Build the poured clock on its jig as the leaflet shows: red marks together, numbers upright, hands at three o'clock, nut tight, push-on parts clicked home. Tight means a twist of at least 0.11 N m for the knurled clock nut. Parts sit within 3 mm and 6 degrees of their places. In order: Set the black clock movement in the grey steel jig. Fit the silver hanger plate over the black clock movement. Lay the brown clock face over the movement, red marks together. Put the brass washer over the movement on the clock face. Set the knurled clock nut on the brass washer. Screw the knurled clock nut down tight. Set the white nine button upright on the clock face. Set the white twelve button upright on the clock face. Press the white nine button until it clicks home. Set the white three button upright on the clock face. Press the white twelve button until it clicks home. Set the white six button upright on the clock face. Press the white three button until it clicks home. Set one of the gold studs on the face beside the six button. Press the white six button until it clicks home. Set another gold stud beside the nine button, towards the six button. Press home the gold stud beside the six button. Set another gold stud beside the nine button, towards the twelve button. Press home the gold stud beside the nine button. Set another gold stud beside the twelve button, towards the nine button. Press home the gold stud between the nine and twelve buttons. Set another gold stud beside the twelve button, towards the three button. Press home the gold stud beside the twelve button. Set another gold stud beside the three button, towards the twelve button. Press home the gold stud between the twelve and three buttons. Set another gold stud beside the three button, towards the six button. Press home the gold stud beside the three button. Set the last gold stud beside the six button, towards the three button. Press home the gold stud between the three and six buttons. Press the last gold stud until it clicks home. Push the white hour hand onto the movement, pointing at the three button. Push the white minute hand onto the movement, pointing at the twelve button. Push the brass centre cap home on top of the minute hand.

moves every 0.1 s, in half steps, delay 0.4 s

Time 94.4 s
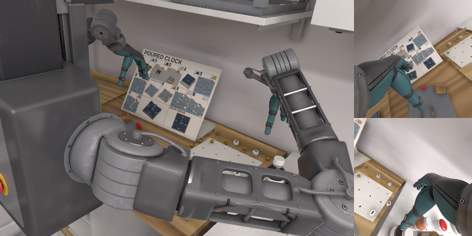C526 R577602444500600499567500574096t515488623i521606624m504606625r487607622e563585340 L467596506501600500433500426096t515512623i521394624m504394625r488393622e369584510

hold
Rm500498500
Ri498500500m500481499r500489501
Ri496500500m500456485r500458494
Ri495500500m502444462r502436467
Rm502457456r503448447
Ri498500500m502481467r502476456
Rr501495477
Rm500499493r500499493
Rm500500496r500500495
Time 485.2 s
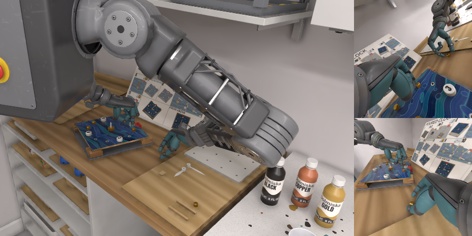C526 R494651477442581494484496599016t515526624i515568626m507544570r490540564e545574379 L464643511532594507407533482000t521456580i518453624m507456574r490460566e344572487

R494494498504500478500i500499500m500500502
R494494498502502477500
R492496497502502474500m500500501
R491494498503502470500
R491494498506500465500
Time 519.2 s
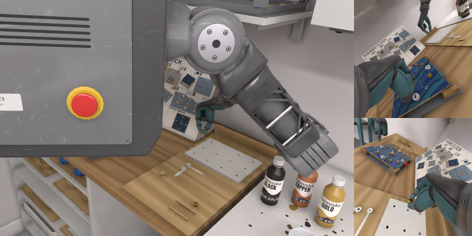C526 R527632489491599493440500580002t515534624i516558625m506545563r490542556e571586387 L428634495520597512415524453000t521456580i517453624m507456574r490460566e352526440

R392504504500506500500 L418498533492500514500e488502493
R388504503500506500500 L424498531492500514500e489506494
R387506501500508500500 L442502521493500510500e496508499
R387506501502508501500 L459502514495500506500e500502500
R388508503502508501500 L473504510498500506500e498504499
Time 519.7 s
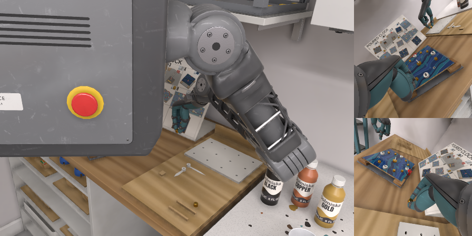C526 R505633489491599494445500583002t515534624i516558625m506545563r490542556e562593392 L408633502508599506413510453000t521456580i518454624m507456574r490460566e349522438

R388510503500506500500 Le502502501
R388510503500506500500
R388512503500508500500
R392516501500508500500
R394518501500506500500e439500532
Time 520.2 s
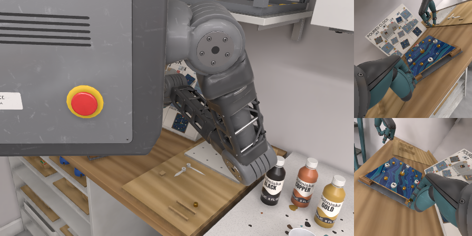C526 R476634490490599495450500587002t515534624i516558625m506545563r490542556e544602399 L394633507500600501412500452000t521456580i518452625m507456574r490460566e348523438

R406518502502506501500e465488546 L500500500
R423520503502506501500e483480552
R442520501500504500500e488482543
R463522500500502500500e491488528
R480518500e495494514
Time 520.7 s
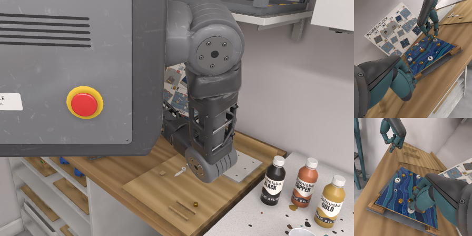C526 R447638491490599495456500590002t515534624i516558625m506545563r490542556e524605406 L394633507499600501412500452000t521456580i518452625m507456574r490460566e348523438

R493512500e499498504
hold
hold
hold
hold
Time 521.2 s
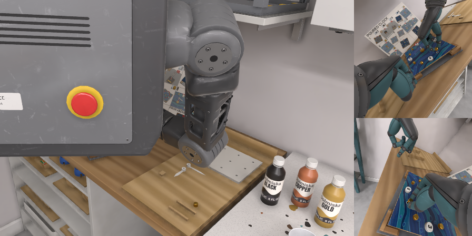C526 R434643491490599496459500591002t515534624i516558625m506545563r490542556e521602415 L394633507499600501412500452000t521456580i518452625m507456574r490460566e348523438

Rt502509497i501492498r500501499
hold
hold
R500504500
R502508501
R502510501
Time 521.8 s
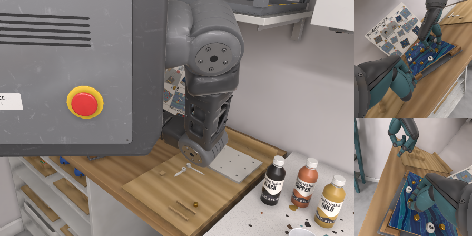C526 R433643492489599496459499591002t516535624i516559626m506545563r490543556e521602415 L394633507499600501412500452000t521456580i518452625m507456574r490460566e348523438

R502508501
R500506500
R500506500
hold
hold
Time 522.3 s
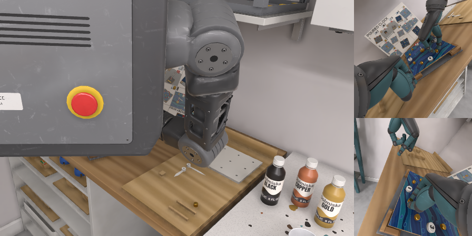C526 R434645492489599496459499591002t516535624i516559626m506545563r490543556e521602415 L394633507499600501412500452000t521456580i518452625m507456574r490460566e348523438

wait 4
Rt500508498i502490497
hold
hold
Rt500504499i500495499
R500502500t500501500i499500500 L503500500
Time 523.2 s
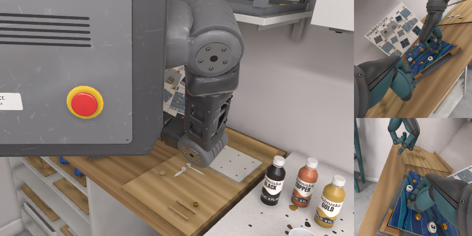C526 R434646492489599496459499591002t516535624i516559626m506545563r490543556e520602415 L394633507499600501412500452000t521456580i518452625m507456574r490460566e348523438

R500500500t500498500i499503500 L515498494501502496500e491508496
R500496500t500496500i499504500 L530494487503506492500e480512487
R501484498t500492499i499509499m500500502r500499502 L547494478506508489500e472524484
R505472496t500494499i500507499m500497504r500498506 L565496474508510486500e475532486
R516458492t500496500i500504499m500499507r500498507 L581502465509512482500
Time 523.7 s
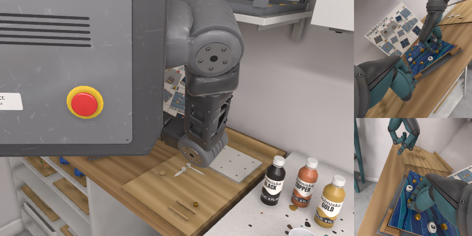C526 R434646492489599496459499591003t516534625i516559626m506545563r490543556e520602415 L394633507499600501412500452000t521456580i518452625m507456574r490460566e348523438

R529450484t499499500m500500504r500498507 L593506459510514477500
R552450471m500500503r500499505 L597516457508516476500
R573454459m500500502 L593524459507514478500
R588464453 L578534466507512480500
R593476449m500500502r500500501 L559542474506510485500
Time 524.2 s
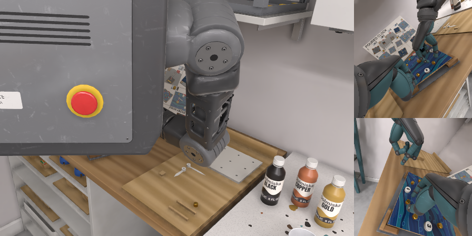C526 R435640491489599496459499591013t516527624i515568625m506543567r490541561e522601415 L408632502510599505409511459000t521456580i518452625m507456574r490460566e343529435

R591486448m500500502 L534542485504506491500
R589492451m500500502 L518534493
R580498457m500500502 L504520498
R565502464m500500502
R548502473
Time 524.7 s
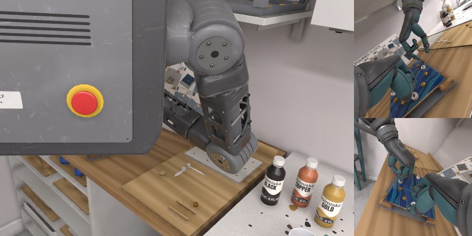C526 R453630481489599496459499591014t515527624i515568625m506543570r490540566e540600407 L429639492528595509409530471000t521456580i518452625m507456574r490460566e343546432

R533502482m500501502 L499500502
R516502492
R505500496
hold
hold
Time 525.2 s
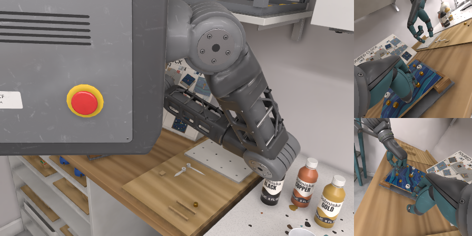C526 R472629470489599496459499591014t515527624i515568625m507542573r490540566e558594395 L432643491530595509409532473000t521456580i518452625m507456574r490460566e345552432

hold
L500504500
L500506500
hold
hold
L500500500
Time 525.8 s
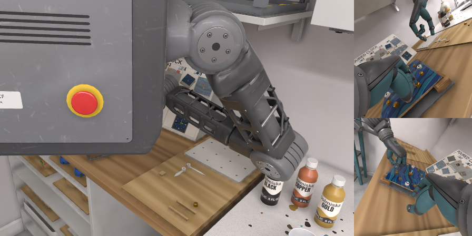C526 R474629469489599496459500591014t515527624i515568625m507543574r490540566e560593393 L432644491530595509409532472000t521456580i518452625m507456574r490460566e345552432

hold
L500502500
L498506499
L498512496
L496522492
L494532488i499500500
L491540486
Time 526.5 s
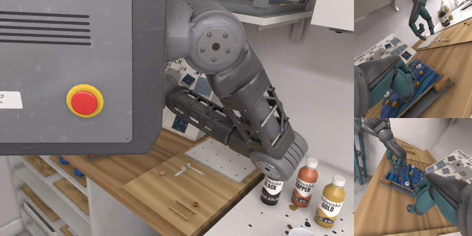C526 R474629469489599496459500591014t515527624i515568625m507543574r490540566e560593393 L432645491530595509409532472000t521456580i518452625m507456574r490460566e345552432

L490546483
L489546484498500503500
hold
L497534490
L502524494i500504499
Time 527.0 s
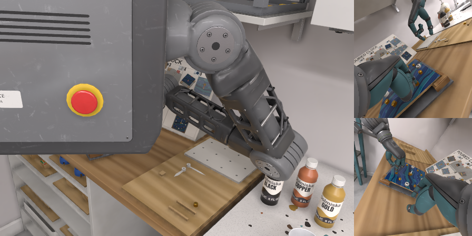C526 R474629469489599496459499591014t515527624i515568625m507543574r490540566e560593393 L431645491532594510410533473000t521456580i517451625m507456574r490460566e344554430

L506512499i501505498
R501500498 L508500503i501505498
L506492502i501505498
L502486501
L500486500i500500501
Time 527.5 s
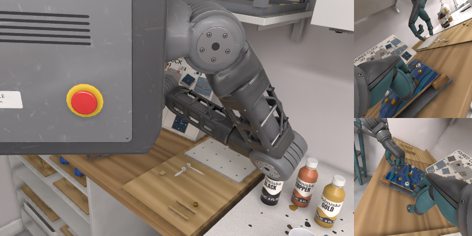C526 R474629469489599496459500591014t515527624i515568625m507543574r490540566e560593393 L431645491533594509410534473000t521456580i517449625m507456574r490460566e344555430

Li499498501
L500500500
Li500499500
L500498500
R500500500 L500490500
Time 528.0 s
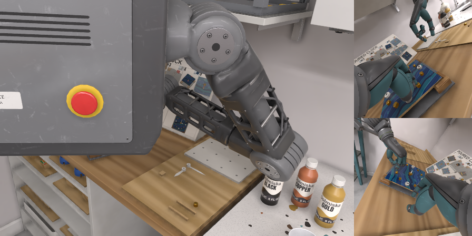C526 R474629469489599496459500591014t515527624i515568625m507543574r490540566e560593393 L432643491531595509409532473000t521456580i518454624m507456574r490460566e345551432

L500480500
L500474500i500498501
L500476500
L500486500
hold
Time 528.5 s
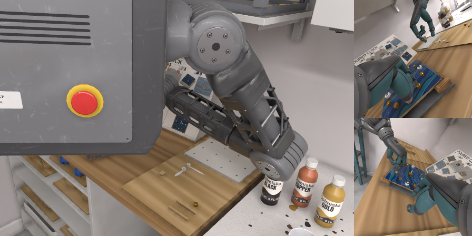C526 R474629469489599496459500591014t515527624i515568625m507543574r490540566e560593393 L432642491531595509409532472000t521456580i518454624m507456574r490460566e344550432

L500500500
hold
hold
hold
Rt500499501i500501501
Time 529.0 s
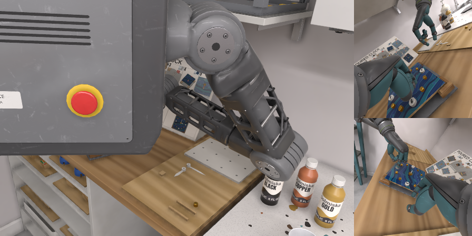C526 R474629469489599496459500591014t515527624i515568625m507543574r490540566e560593393 L432638491531595509409532473000t521456580i518452624m507456574r490460566e343547432

Rt500491502i499511502
Rt500477502i499524501
Rt500467499i500532498
Rt500470497i501527497
Ri501516497
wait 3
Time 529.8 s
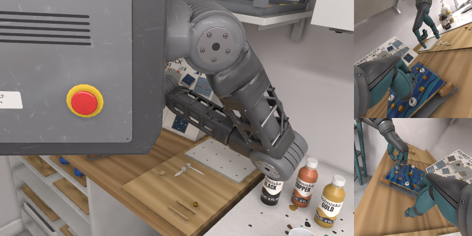C526 R474629469489599496459500591045t515507626i514590627m507543574r490540566e560593393 L432638491531595509409532473000t521456580i518452625m507456574r490460566e343547432

Re505500506 Le497500500
R500498500e506506509 L500498500e497500500
Re504516508 Le494502501
Re501524508 Le494504501
Re502528511 Le492506501
Re502532514 Le492506501
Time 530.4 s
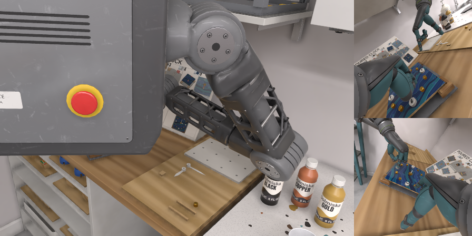C526 R474629469489599496459500591072t515488623i515606624m507543574r490540566e561593394 L432638491531595509409532473000t521456580i518452625m507456574r490460566e343547432

Re499536514 Le493506500
Re499536514 Le493506500
Re499534514 Le493506500
R500500500e500528513 L500500500e496506499
Re500522510 Le496506499
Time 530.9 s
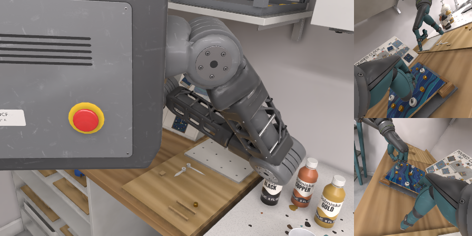C526 R474629469489599496459500591072t515488623i515606624m507543574r490540566e561601397 L432638491530595509409532473000t521456580i518452625m507456574r490460566e341549432

R500502500
hold
hold
hold
hold
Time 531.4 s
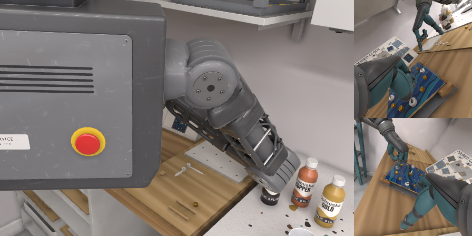C526 R474629469489599496459500591072t515488623i515606624m507543574r490540566e561607399 L432637491530595509409532472000t521456580i518452625m507456574r490460566e340550432

hold
R497500500 L498502499 B500501499
R494500501500498500500 L494502498 B500501497
R489500502 L487500498500498500500 B500500494
R486500505500496500500 L481500498500496500500 B500499490
R481500506500494500500 L475500496500494500500 B500499487
R475502504500494500500 L468500496500492500500 B500500484
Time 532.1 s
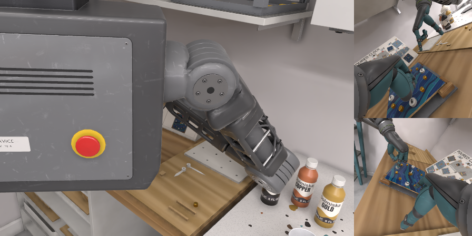C526 R474629469489599496459500591072t515488623i515606624m507543574r490540566e561607399 L432638491530595509409532472000t521456580i518452625m507456574r490460566e340550432

R471500506500492500500 L466500495500492500500 B499500481
R468500506500492500500 L462502494500492500500 B499500479
R467500508500492500500 L460502493500492500500 B500499478
R462500507500490500500 L456500492500490500500 B500499477
R463500510500490500500 L455498494500490500500 B499500476
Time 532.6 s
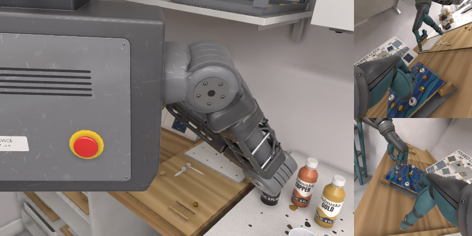C526 R473629469489599496458500591072t515488623i515606624m507543574r490540566e559609398 L431638492531595509409532472000t521456580i518452625m507456574r490460566e339550433

R464502505500490500500 L454500491500490500500 B499500476
R464500505500490500500 L456502492500492500500 B500499477
R467498508500492500500 L462500494500492500500 B500499479
R468498509500492500500 L465500494500492500500 B499499480
R469502504500492500500 L465500494500492500500 B499500482
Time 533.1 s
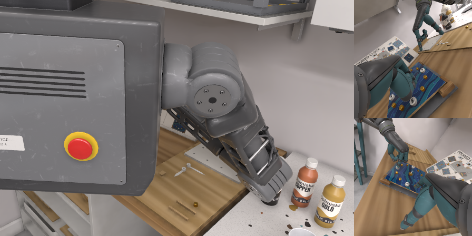C526 R473629469490599495458500591072t515488623i515606624m507543574r490540566e556611395 L431637491531595509409532472000t521456580i518452625m507456574r490460566e337549436

R476500505500494500500 L471500496500494500500 B500500484
R482500504500496500500 L477500498500494500500 B500500487
R486500505500496500500 L484500498 B500499490
R490500500 L488502496 B500499494
hold
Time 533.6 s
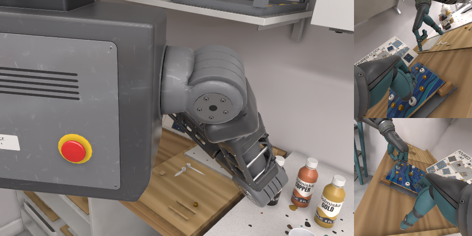C526 R473629469490599495458500591072t515488623i515606624m507543574r490540566e553612393 L431638491531595509409532472000t521456580i518452625m507456574r490460566e335549438

hold
hold
hold
R510498497t500508501i500496501 L500500500
R519496494501502498500t500516501i500489502
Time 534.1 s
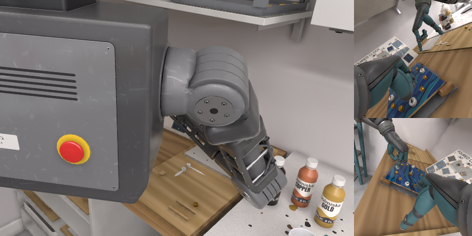C526 R474629469490599495458500591072t515488623i515606624m507543574r490540566e552612392 L432638491531595509409532473000t521456580i518452625m507456574r490460566e335549439

R534498491t500516498i500488501
R546502489501502496500t500513493i500486496
R556506485501502496500t501512485i500489491
R565506484501504496500t501510485i501487483
R569512482501504496500t501511489i501489486
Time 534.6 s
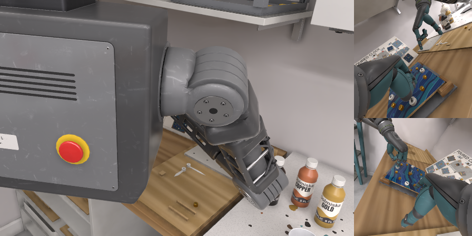C526 R475629469490599496459500591062t515496624i515601625m507543574r490540566e553612391 L431638491531595509409532473000t521456580i518452625m507456574r490460566e335549439

R570514483502504494500t501512495i501490491
R568518483504504495500i501490498
R568522483502504497500t500504500i500495500
R566528482501504496500t500499500i501495500
R565532484502504494500t500499500i500497500
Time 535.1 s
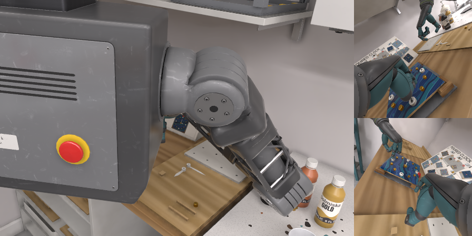C526 R490630465493600497461500592030t516516608i516578610m507543574r490540566e564608382 L431638491531595509409532473000t521456580i518452625m507456574r490460566e335549439

R558538486501504496500
R552542487501504496500t500503500
R539544492t500502499i500497499m500500499
R526544495t500503500i500499500m499500500
R514538498t500502499i500498499m500500499
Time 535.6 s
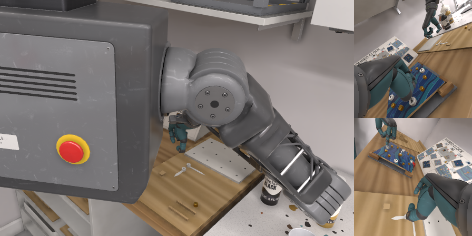C526 R507636460497600499464500593018t517523607i517569608m507543574r490540566e575600369 L431638491531595509409532473000t521456580i518452625m507456574r490460566e335549439

R505528496t501501500i500501500m500500501
R501514498
hold
hold
hold
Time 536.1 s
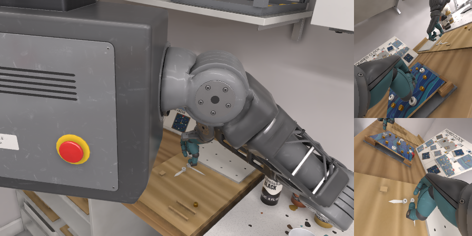C526 R516647458499600499466500594014t517526606i517566608m506543574r490540566e579596362 L431638491531595509409532473000t521456580i518452625m507456574r490460566e335549439

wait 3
R496508502
R490518503
R488526503
R488526503m500500499
R492522501501500498500
R496518499
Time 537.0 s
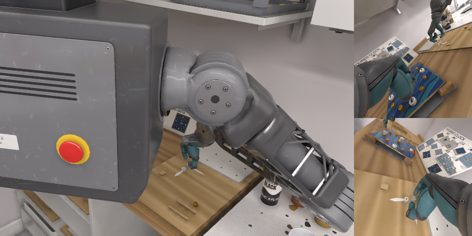C526 R516649458499600500466500594014t518527606i517567607m506543575r490540566e578597362 L431638491531595509409532473000t521456580i518452625m507456574r490460566e335549439

hold
hold
hold
R500500500
hold
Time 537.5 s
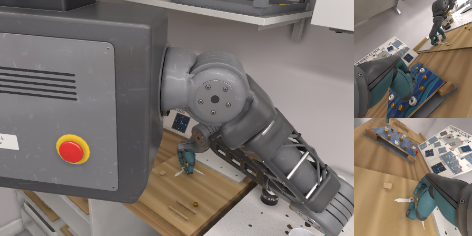C526 R514655459500600500466500594014t518527606i517567607m506543574r490540566e575601362 L431638491531595509409532473000t521456580i518452625m507456574r490460566e335549439

hold
hold
R500502500500502500500t500505500i501495500
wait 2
Ri500495500
Rt500501500
Rt500498500i500495500
Rt500496500i501495500
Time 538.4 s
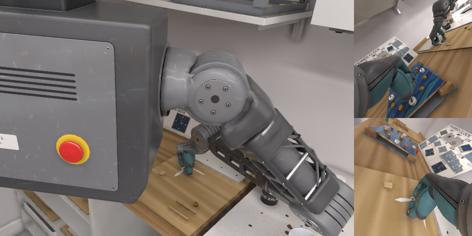C526 R514656459500600500467500594008t518531606i518563607m506543574r490540566e574601362 L431638491531595509409532473000t521456580i518452625m507456574r490460566e335549439

Ri501495500
Ri501495500
Ri500495500
Rt500503499i500499499
Rt500505500i500498500
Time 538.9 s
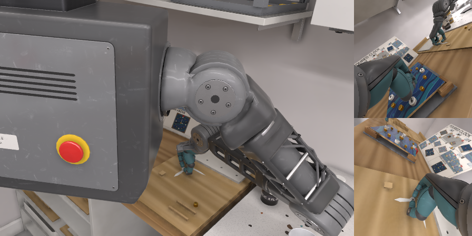C526 R514656459500600500467500594006t518530606i519556608m506543574r490540566e574601362 L431638491531595509409532473000t521456580i518452625m507456574r490460566e335549439

Rt500502499i500498499
Rt500502499i501494498m500500498r500500498
Rt500504497i502492495m500500497r500500497
R501500498m500500497
Rm500500497r500500497
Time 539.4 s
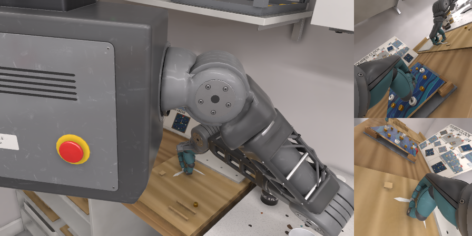C526 R514656459500600500467500594003t518531607i519554609m506543574r490540566e574601362 L431638491531595509409532473000t521456580i518452625m507456574r490460566e335549439

Rm500500497r500500497
Rm500500497
Rm500500497r500500497
hold
Rm500500497r500501497
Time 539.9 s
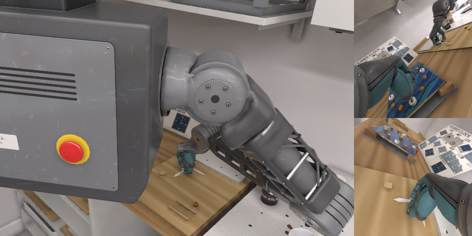C526 R514656459500600500467500594003t518531607i520554609m507543570r490540562e575601362 L431638491531595509409532473000t521456580i518452625m507456574r490460566e335549439

hold
hold
R497490500m500501498r500501498 L498484503499500502500
R494478501 L491466508499500504500
R487462510500494500500 L480454523498500509500
R476454519500488500500 L468454536496502512500
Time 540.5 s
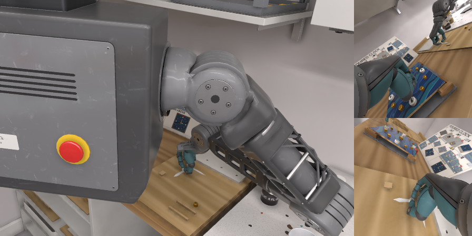C526 R514656458500600500467500594003t518531607i520554609m507544565r490541558e575601362 L431638491531595509409532473000t521456580i518452625m507456574r490460566e335549439

R458450533500478500500 L453458552494502518500
R443454542500472500500 L443466562493502522500e525446514
R430462553500466500500 L440476567492502524500e524470515
R422468557500460500500 L442486564492500524500e521490516
R415474564500456500500 L449494554493500522500e519496514
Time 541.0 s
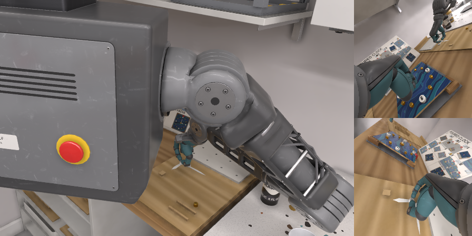C526 R510648461500600500462500592003t518531607i521554609m507545563r490542556e575601365 L426629497524597507407525473000t521456580i518452625m507456574r490460566e337538440

R414478565500456500500 L459498544494500518500e518506516
R411484566499456502500 L470500533496502512500e513508512
R409488565500456503500 L480502523498502509500e510504507
R413490563502458501500 L490504510e505502504
R420494557502460501500 L498502503e500502500
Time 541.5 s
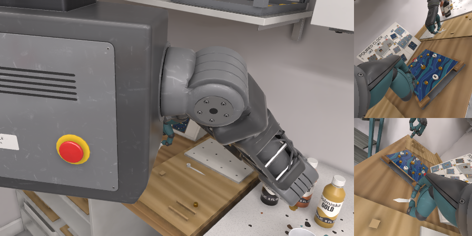C526 R491639475501600500433501574003t518531607i521554609m507545563r490542556e566605387 L411624512504600501404504472000t521456580i518452625m507456574r490460566e342531444

R426496555500462500500
R430498550500464500500
R435500546500468500500
R440502543502472501500
R447502540502474501500
